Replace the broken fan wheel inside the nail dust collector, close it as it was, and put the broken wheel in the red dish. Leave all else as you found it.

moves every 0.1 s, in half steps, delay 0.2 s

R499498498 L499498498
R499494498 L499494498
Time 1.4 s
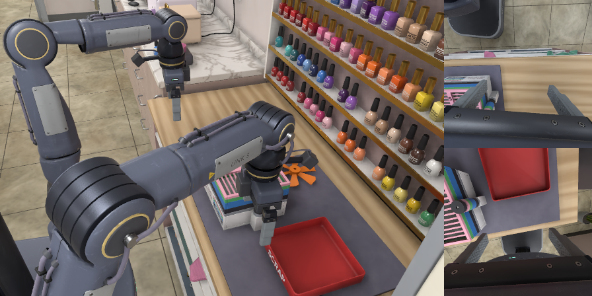C537 R519647379500600500521500402110e466579323 L469638474500600500478500598110e402577432

R499486498e500486500 L498484497e500486500
R496472497e500470500 L498472497e500470500
R496460497e500460500 L498460497e500460500
R499450498e500458500 L499450498e500458500
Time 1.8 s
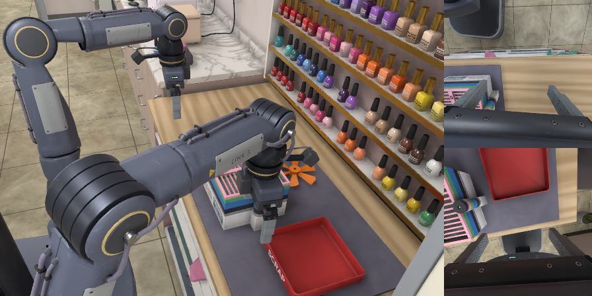C537 R519644379500600500521500402110e466578323 L469636474500600500478500598110e402576432

R499448498e500458500 L499446498e500458500
R499450498e500458500 L499448498e500458500
R498454497e500458500 L498454497e500458500
R498458497e500458500 L498458497e500458500
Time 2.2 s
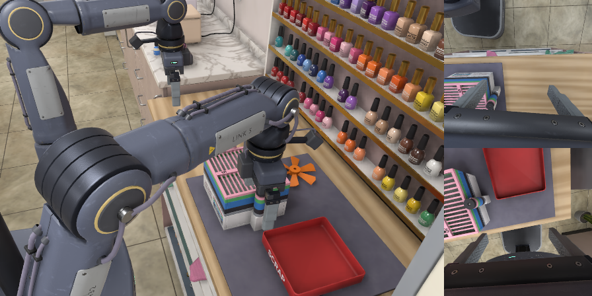C537 R519634379500600500521500402110e466569323 L469626474500600500478500598110e402567432

R499460498e500458500 L497460499e500458500
R499458498e500458500 L497458499e500458500
R499458498e500460500 L498458497e500460500
R498458497e500460500 L498458497e500460500
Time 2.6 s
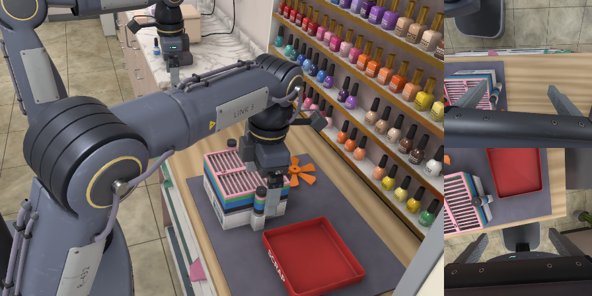C537 R519625379500600500521500402110e465560323 L468616474500600500478500598110e402558432

R498460497e500460500 L499460498e500460500
R499460498e500460500 L499460498e502460499
R499464498e500460500 L498462497e502460499
R498472497e503460501 L498470497e500460500
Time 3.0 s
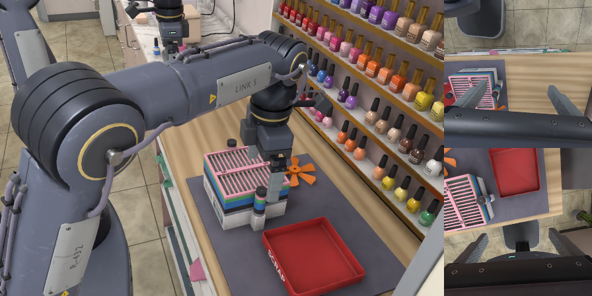C537 R519616379500600500521500402110e465551323 L469608474500600500478500598110e402549432

R496484497e500476500 L499484498e501474502
hold
R499498498
hold
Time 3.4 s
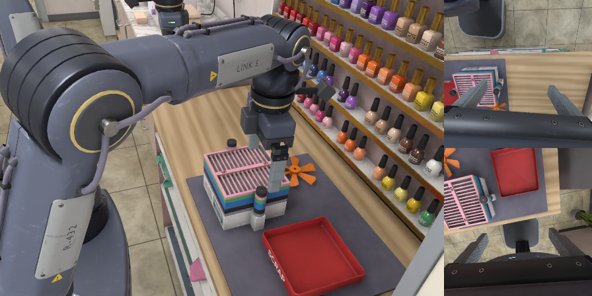C537 R519611379500600500521500402110e466543323 L469603474500600500478500598110e402541432

hold
hold
B500503501
B501512503
L497498499 B502523505
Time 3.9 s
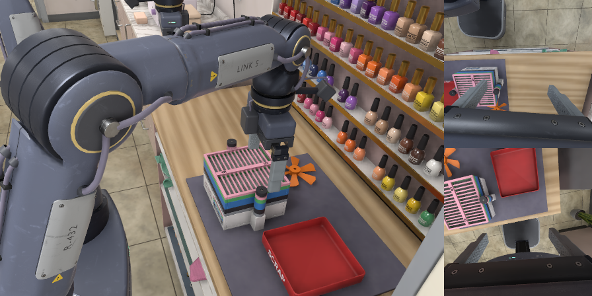C537 R519611379500600500521500402110e466543323 L469603474500600500478500598110e402541432

B503535508
B504545510
B504553512
B505559514
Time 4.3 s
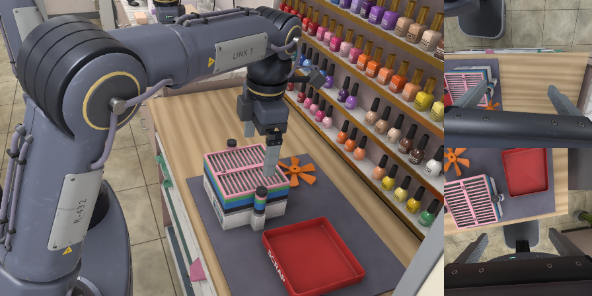C537 R517611392500600500523500403110e465543333 L465603486500600500477500597110e400541441

B505562515
B505566515
B505566515
B505563515
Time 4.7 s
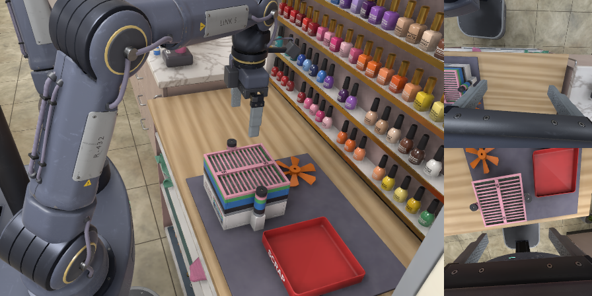C537 R512611423500600500527500404110e462543359 L456603514500600500473500596110e393541465

B504559514
B504551511
B503544510
B503533508
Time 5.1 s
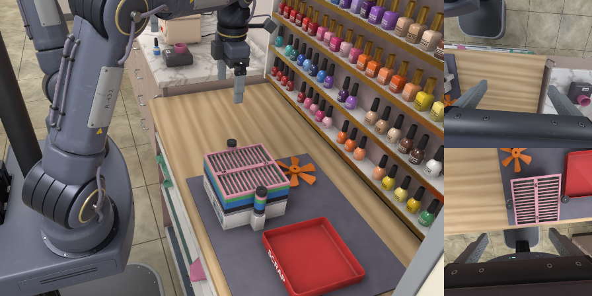C537 R505611454500600499531500405110e458543389 L445603543500600500468500595110e384541492

B502522506
B501511503
hold
hold
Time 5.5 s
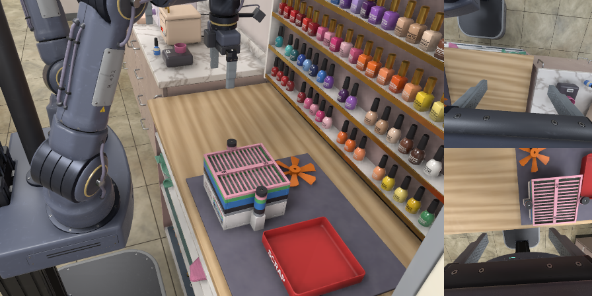C537 R501611469500600499533500406110e455543405 L439603557500600500466500594110e378541506

hold
hold
hold
hold
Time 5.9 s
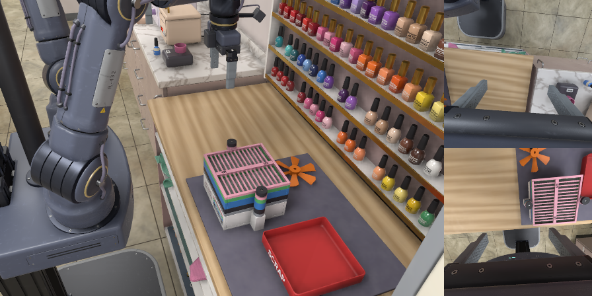C537 R501611469500600500533500406110e455543406 L439603556500600500466500594110e378541507

hold
R504504486500516500460 L512506477500524500460
R509512475500536500460 L530516456500550500460
R515518462500554500460 L545524434500574500460
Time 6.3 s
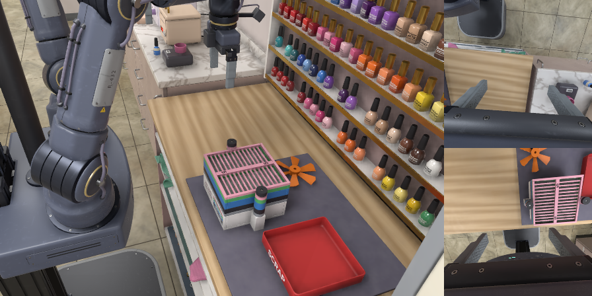C537 R501611469500600500532500405110e455543406 L439603556500600500468500595110e378541507

R519522453500568500460 L555528421502592499460
R521524447502576499466 L560532414500600500467
R520526445502580499500 L561532411500602500500
R522528444500582500500 L561532413499602498500
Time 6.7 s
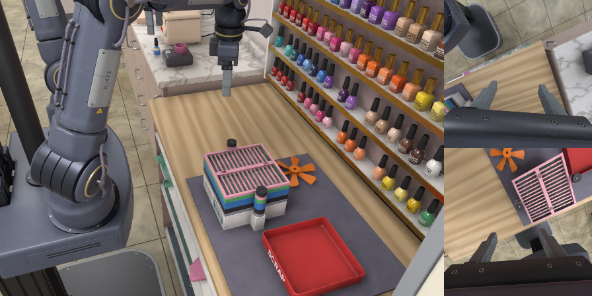C537 R505615461500600500488500401070e454542404 L450609542500600500527500596070e379542508

R523526446500580500500 L560532414499600498500
R521526447500580500500 L560532414500600500500
R521526447500580500500 L558532415500600500500
R522528444500582500500 L561534413499604498500
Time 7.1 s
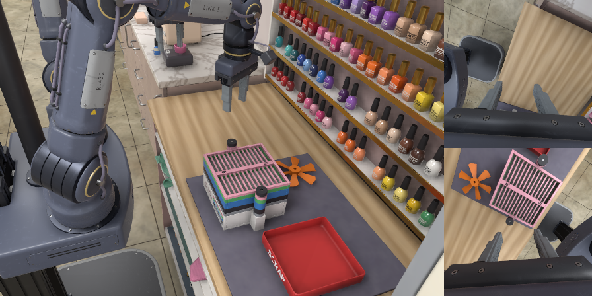C537 R510622449500600500434500425056e452541400 L463616523500600500586500551056e386542511

R523528446500582500500 L561534413497604499500
R521526447499580498500 L560532414499600498500
R521526447499582498500 L561532413499602498500
R521526447500580500500 L558530415500600500500
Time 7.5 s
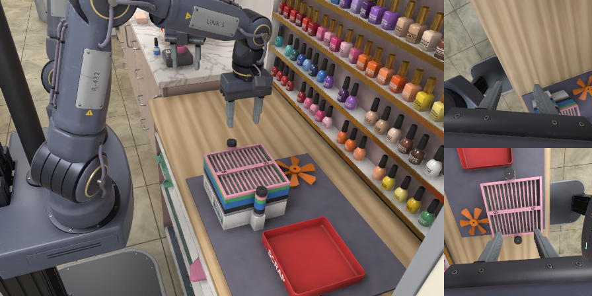C537 R515628438500600500402500478056e452541400 L477624504500600500597500475056e401543514

R521526447500578500500 L559532417500600500500
R522528444500582500500e508508523 L561534413499604498500
R523526446500582500500 L561534413497604499500
R520526450500580500500 L559532417499600498500
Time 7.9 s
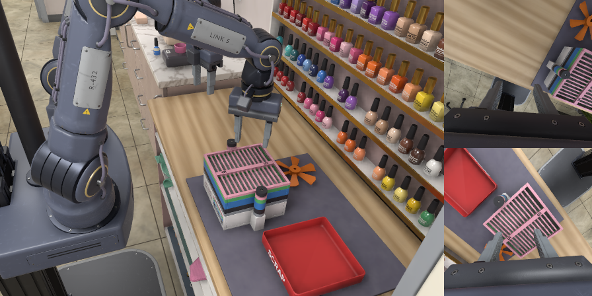C537 R520634426500600500407500538056e453542401 L491631486499600500552501415056e420547514

R520528450500578500500 L559534417499600498500
R518534454498570501500 L556538420499596498500
R515542462498558501500 L550542429499586498500
R508540477499536498500 L531544453499556498500
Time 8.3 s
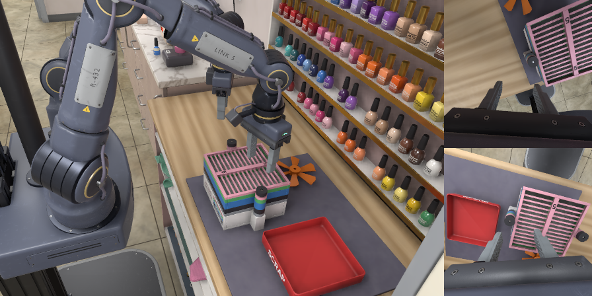C537 R525640415500600500445499583056e456544406 L504639467499600500479500402056e440556511

R501530490499514498500 L512540480500526500500e533532498
R496516497 L502524495e517520506
R498504501500500500500 L498508501499502498500
R498498501
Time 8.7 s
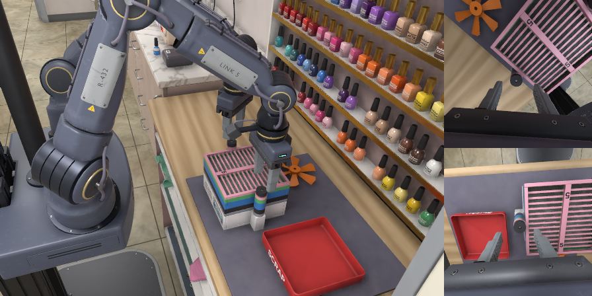C537 R527648411500600500465500594056e461547410 L510648459499600500446500416056e453565507

hold
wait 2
L498498501
R496496500 L498496501
hold
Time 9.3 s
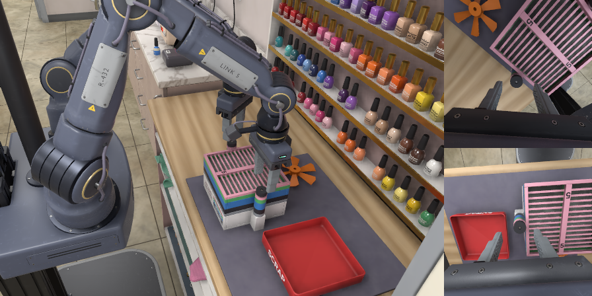C537 R527649411500600500465500594056e461547411 L510649459500600500445500416056e453566507

hold
hold
R497518502500500500484 L497518502500500500484
R495538503 L495536503
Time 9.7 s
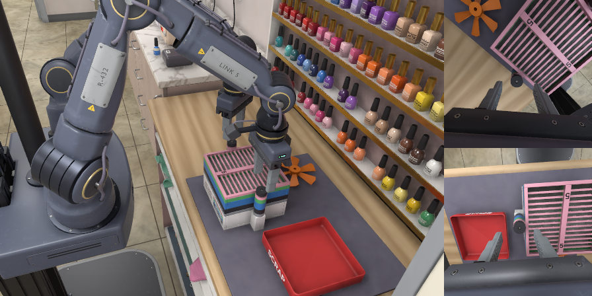C537 R527648411500600500465500594056e461547411 L510648459500600500445500416056e453566507

R497540502 L496540505
R497530502 L497530502
R496524500 L497524502
R498518501 L497518502
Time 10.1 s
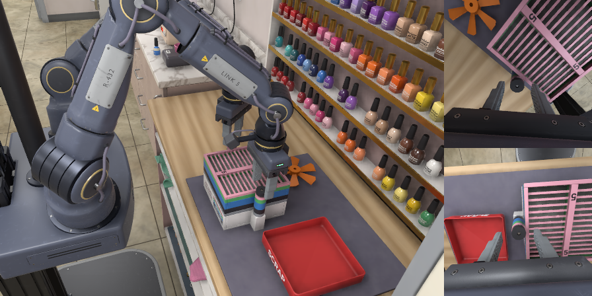C537 R526655411499600500465500594052e464549412 L510655460500600500445500416041e455568508

L497510499
L497502499
R497498499
hold
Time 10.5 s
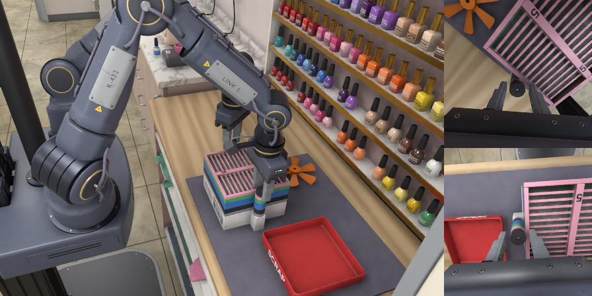C537 R526659411499600500465500594040e466550413 L510659460500600500445500416040e456569508

R497498499500500500460 L500498500500500500460
hold
L497498499
hold
hold
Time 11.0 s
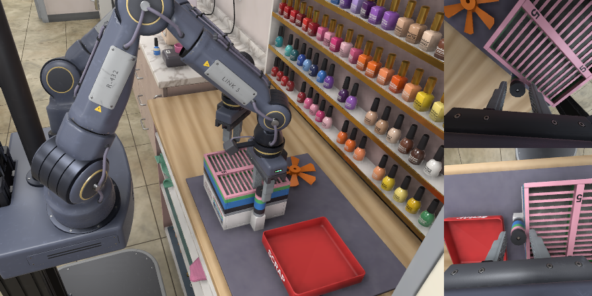C537 R526659411499600500465500594040e466550413 L510658460500600500445500416040e456569508

hold
R499500498499492498500 L496498497500492500500
R499500498499454498500 L496498497500454500500
R499500498500414500500 L496498497500414500500
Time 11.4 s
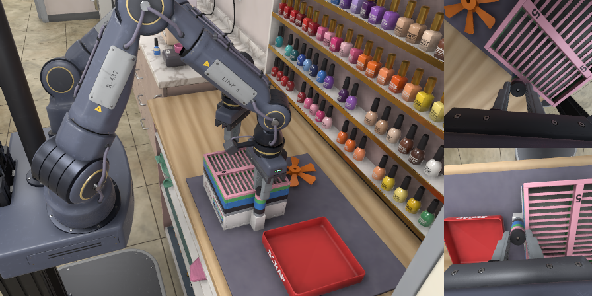C537 R526659411499600500465500594026e466550413 L510658460500600500446500416026e456569508

R499500498500396500500 L496498497500396500500
R499500498500390500500 L496498497500388500500
R497500499502390499500 L497498499500388500500
R498500501502390499500 L497498499500388500500
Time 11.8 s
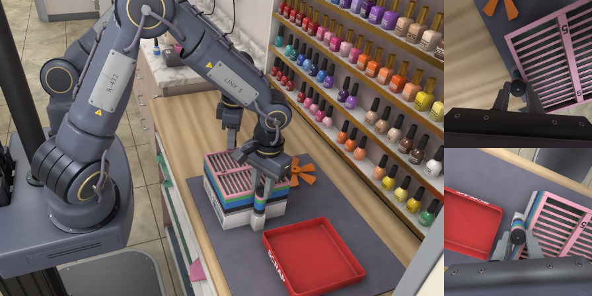C537 R526659411500600500423500563026e467549407 L510658460500600500494500400026e455566505

R497500499500390500500 L497498499500390500500
R497500499500392500500 L497498499500392500500
R497500499500390500500 L497498499500390500500
R497500499500390500500 L497498499500390500500
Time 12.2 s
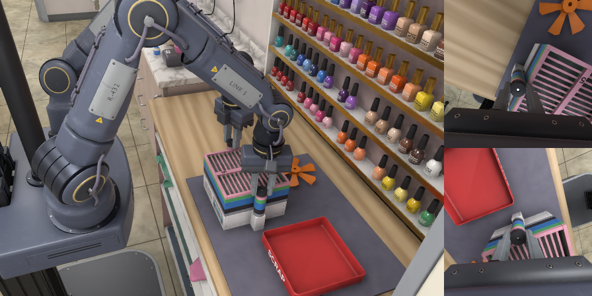C537 R526659411500600500401500486026e469548398 L510658460500600500570500428026e453562499

R496500500500392500500 L497498499500392500500
R496500500500390500500 L497498499501390502500
R496500500500394500500 L497498499501392502500
R496500500500392500500 L497498499500390500500
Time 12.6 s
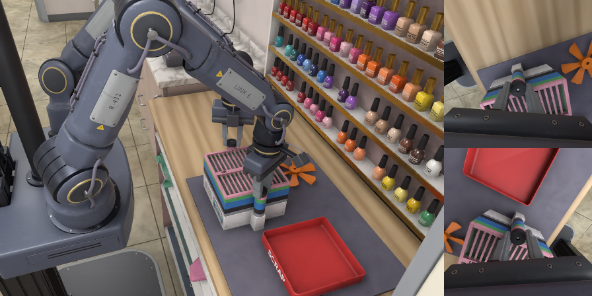C537 R526659411500600500443500418026e470548390 L510658460501600500600499503026e450559492

R496500500500390500500 L497498499500390500500
R495500498500392500500 L497498499501394502500
R496500497500390500500 L497498499501390502500
R496500497498392501500 L497498499500392500500
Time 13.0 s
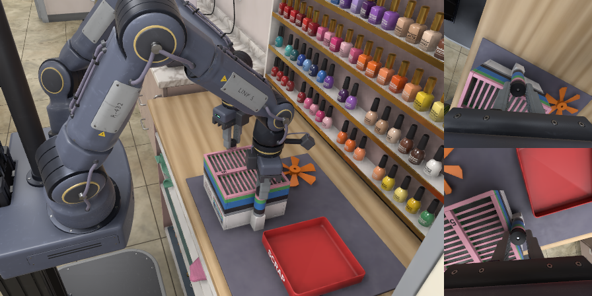C537 R526659412501600500520500402026e472549384 L510658460501600500567500575026e449557485

R496500497498390501500 L497498499500390500500e493498454
R496500497500394500500 L497498499500394500500
R496500497500394500500 L497498499500394500500
R496500497498392501500 L497498499500392500500
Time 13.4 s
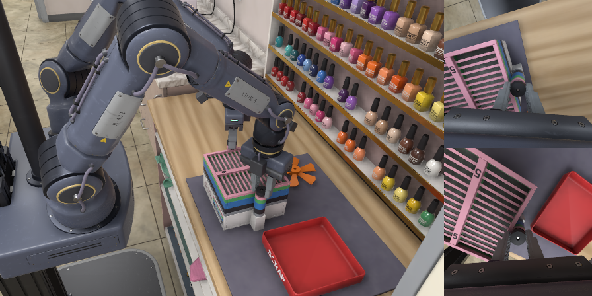C537 R526658412500600500586500449026e474551379 L510658460500600500490500600026e447556476

R496500497500392500500 L497498499500392500500
R498500497500392500500 L497498499500392500500
R498500497500392500500 L497498499500392500500
R498500497500394500500 L497498499501392502500
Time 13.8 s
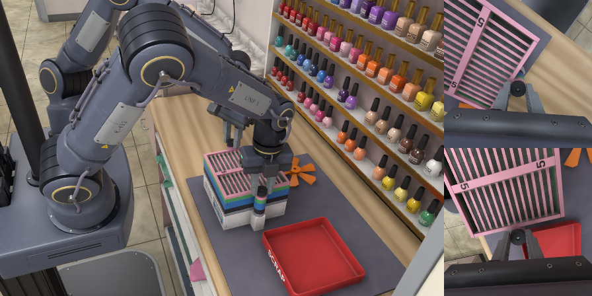C537 R526658412500600501596500527026e475553374 L510658460500600500421500561026e445556468

R498500497499394498500 L497498499501394502500
R499500498499392498500 L497498499501392502500
R499500498500390500500 L497498499501390502500
R499500498500390500500 L497498499500390500500
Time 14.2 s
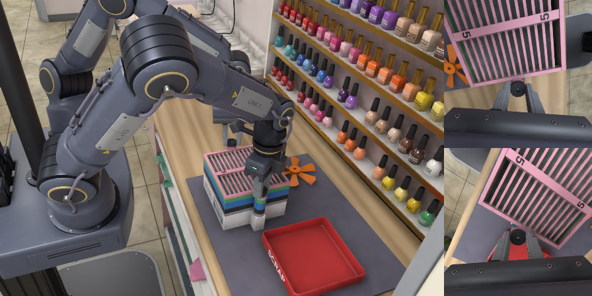C537 R526658412500600500548500588026e477555369 L510658460500600500401500485026e443557459

R499500498500392500500 L497498499500392500500
R499500498500400500500 L497498499500400500500
R499500498500434500500 L497498499500436500500
L497498499500478500500
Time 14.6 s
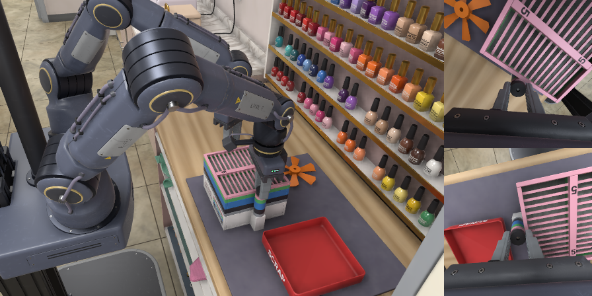C537 R526658411500600500468500595026e479558365 L510658460500600500443500418026e442560450

hold
hold
R498498501500500500500
hold
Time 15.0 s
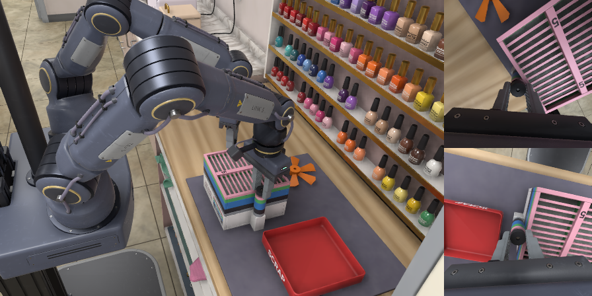C537 R526658411500600500442500581026e479559364 L510658460500600500470500405026e442562447

hold
hold
R498498501500500500500
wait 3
R498498501500500500510 L498498501500502500510
R498498501500500500508 L498498501500502500509
hold
hold
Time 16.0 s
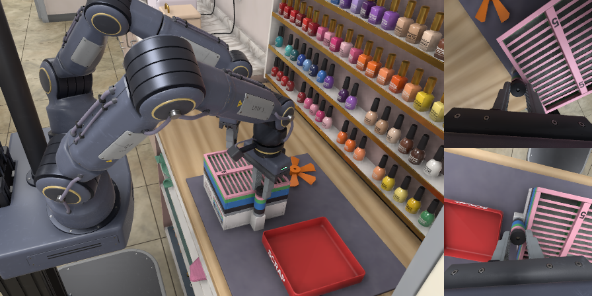C537 R526658411500600500441500581026e479559364 L510658460500600500470500405026e442562447

L497500502
R497498502500530500500 L497500502500528500500
R497500499500574500500 L497500502500572500500
R498500501500602500500 L497498504500600500500
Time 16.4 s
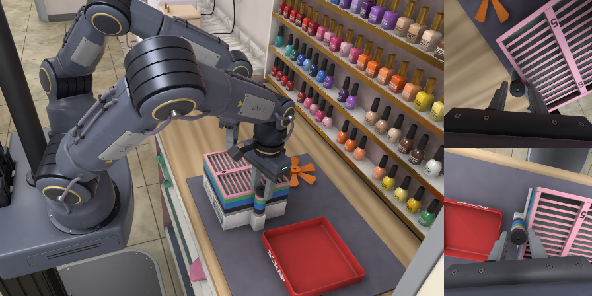C537 R526658411500600500441500581034e479559364 L510658460500600500469500405035e442562447

R498498501499608498500 L498498501500608500500
R498496501499608498500 L498498501500610500500
R496498500500608500500 L498498501500608500500
R497498502500610500500 L498498501500608500500
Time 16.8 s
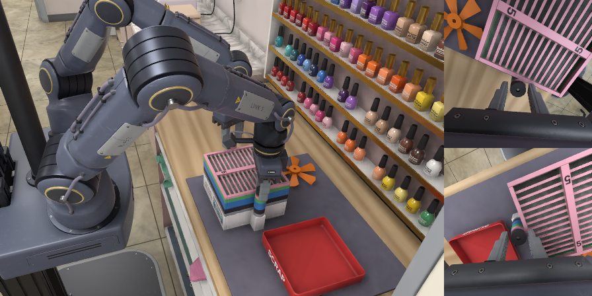C537 R526659411500600500504500600034e478557367 L510658460500600500417500444035e443559454

R498498501500608500500 L497498502500606500500
R498498501500608500500 L497498502498608501500
R498498501500608500500 L497500499498608501500
R498498501500610500500 L498498501500610500500
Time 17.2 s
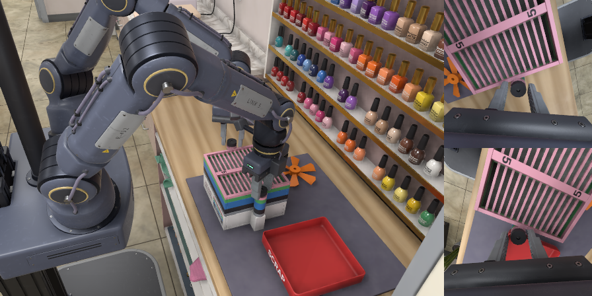C537 R526659411500600500576500565034e476554372 L510658460500600501402500522035e444556464

R498498501500610500500 L498498501500610500500
R497498502500606500500 L497498502500608500500
R497498502498608501500 L497500502500608500500e509502532
R497498499498608501500 L497500499498606501500
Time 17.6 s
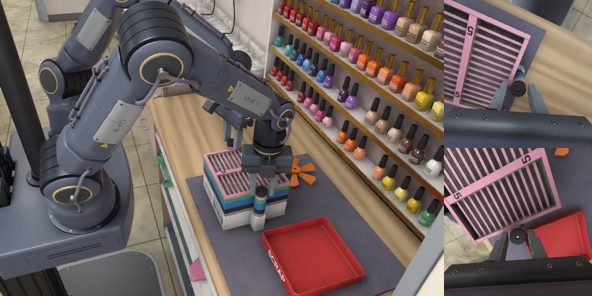C537 R526659411500600501599500489034e475552376 L510658460500600500450500586035e446556473

R497498499500610500500 L497498499498610501500
R498498501500608500500 L498498501500608500500
R498498501500610500500 L498498501500610500500
R498500501500608500500 L498500501500608500500
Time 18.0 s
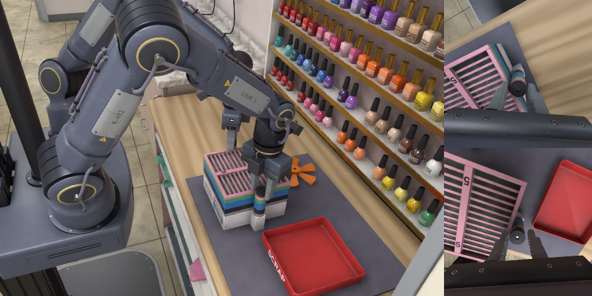C537 R526659411500600500561500421034e473550381 L510658460500600500528500596035e448556481

R496500500500608500500 L497500502499608498500
R496498500500610500500 L496498500498610501500
R498498501500608500500 L498498501500608500500
R498498501500606500500 L500500500500606500500
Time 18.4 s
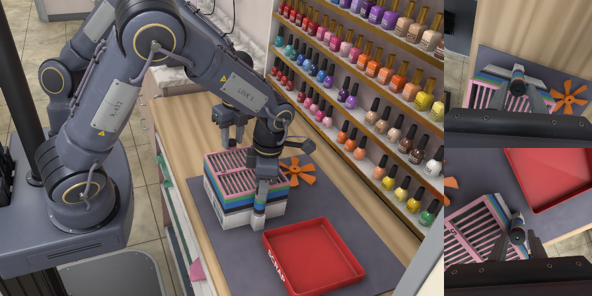C537 R526659411500600500483500401034e471549386 L510658460500600500589500545035e450558489

R498498501500610500500 L497500499500608500500
R498498501498608501500 L496498500499606498500
R497498499498610501500 L497498502499610498500
R497498499499606498500 L498498501500608500500
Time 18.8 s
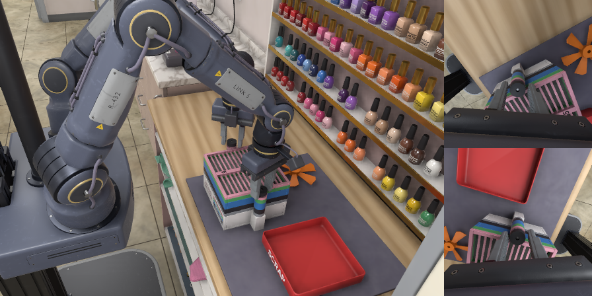C537 R526658411500600501417500445034e470548393 L510658460500600500594500467035e452561496

R498500501499606498500 L499500498500608500500
R498500501500608500500 L497500499500608500500
R498498501500608500500 L498500501500608500500
R497498499500608500500 L498498501498608501500
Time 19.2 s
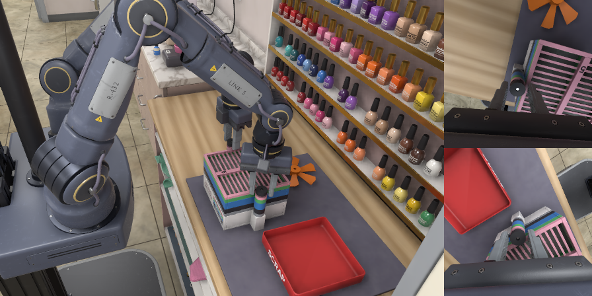C537 R526659411500600500403500523034e468548401 L510658460500600500539500408035e454565502

R497498499500608500500 L497498499498608501500
R497498499500580500500 L497498499500580500500
R498498501499534498500 L498498501500534500500
L497500499500510500500
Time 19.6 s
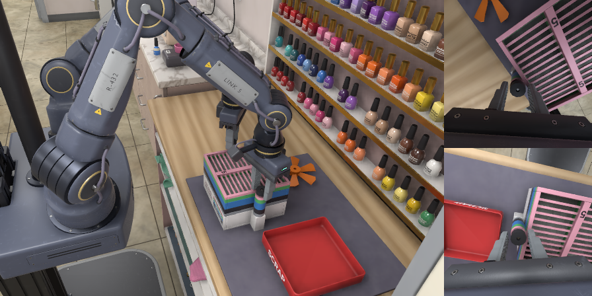C537 R526659411500600500451500587034e466549411 L510658460499600500459500409035e456570508

R497500499500500500500 L497500499
R497500499500500500465 L497498499500498500465
hold
hold
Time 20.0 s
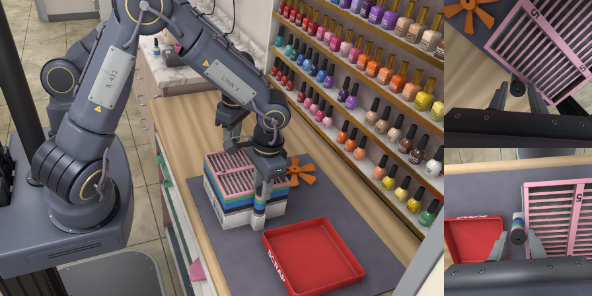C537 R526659411500600500465500594034e465550413 L510658460500600500445500416035e456570509

hold
hold
hold
hold
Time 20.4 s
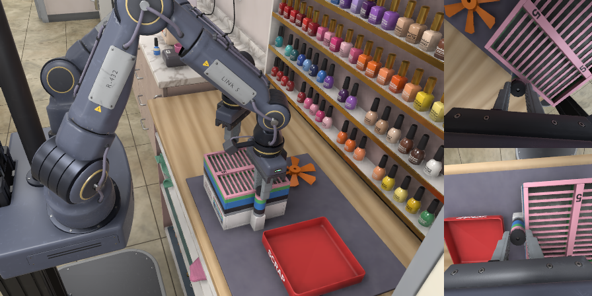C537 R526659411500600500465500594026e465550413 L510658460499600500446500416025e456570509

R497498499500470500500 L497500499500472500500
R497498499500426500500 L497500499500428500500
R497498499500400500500 L497500499500400500500
R497498499500394500500 L497500499500394500500
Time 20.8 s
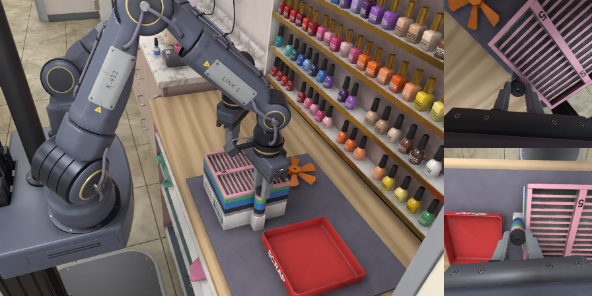C537 R526659411500600500450500587026e466550412 L510658460499600500460500408025e456570508

R497498499500392500500 L497500499500392500500
R497498499500392500500 L497500499502392499500
R497498499500392500500 L497500499502392499500
R497498499500394500500 L497500499500392500500
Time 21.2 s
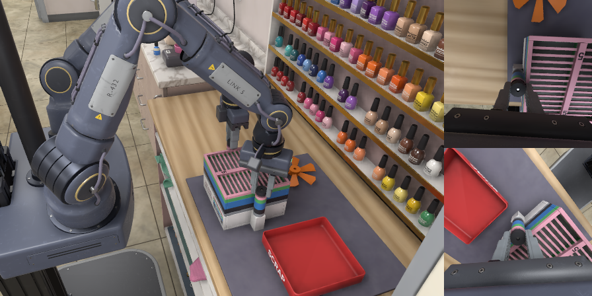C537 R526659411500600500403500524026e467548403 L510658460500600499539500408025e454565504

R497498499500394500500 L497500499500392500500
R497498499500392500500 L497500499503394501500e492484461
R496498500500390500500 L497500499501390502500
R496498500500392500500 L497500499501390502500
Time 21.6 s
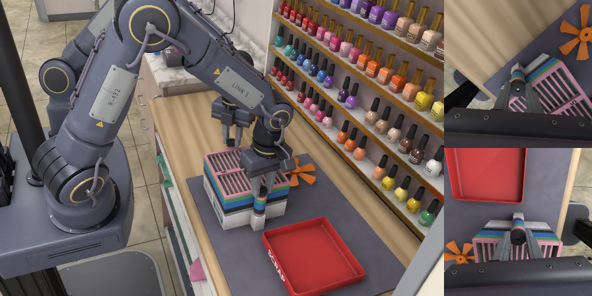C537 R526659411500600500416500446026e469548395 L510658460500600499593499464025e452561498

R496498500501392502500 L497500499501392502500
R496498500501392502500 L497500499501392502500
R496498500500390500500 L497500499501390502500
R496498500500390500500 L497500499501390502500
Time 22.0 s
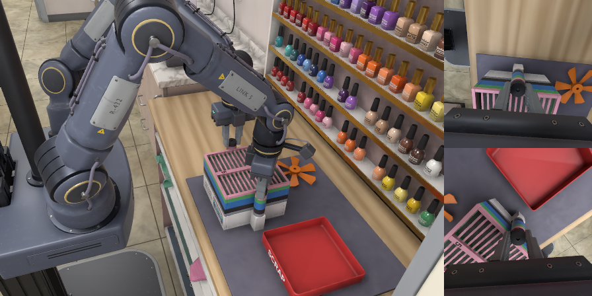C537 R526659412500600500481500402026e471549388 L510658460501600500590500543025e450558490

R496498500500390500500 L497500499501390502500
R496498497498392501500 L497500499501392502500
R496498497498392501500 L497500499501392502500
R496498497500390500500 L497500499500390500500
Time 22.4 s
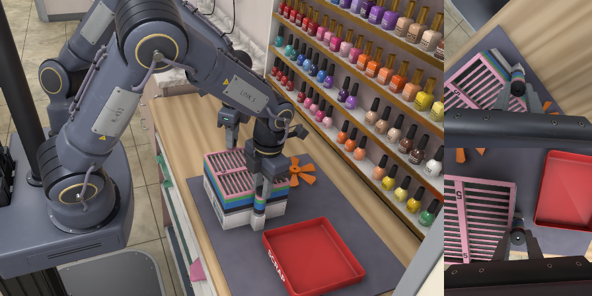C537 R526658412500600500559500419026e473550382 L510658460501600500530500595025e448556482

R496498497500390500500 L498500501500390500500
R496498497500392500500 L498500501500392500500
R496498497500392500500 L498500501500390500500
R496498497499394498500 L498500501500392500500e495506455
